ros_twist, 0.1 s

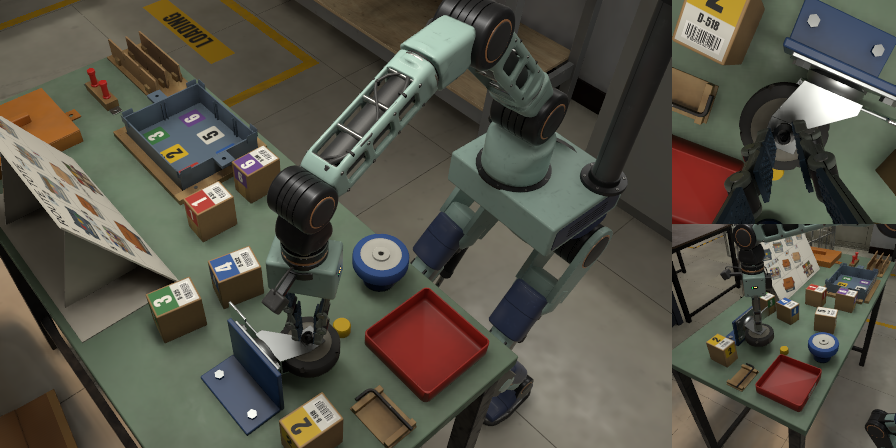R 606 92 113, 1 2 -100, 65 -76 -1, 21. Base. Camera 943 583 1025, -41 -52 -75, -79 61 1

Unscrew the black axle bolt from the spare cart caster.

twist: {linear: {x: 0.000, y: 0.000, z: 0.000}, angular: {x: 0.00, y: 0.00, z: 0.06}}
gripper: {position: 0.000}
cmd_vel: {linear: {x: 0.000, y: 0.000}, angular: {z: 0.00}}
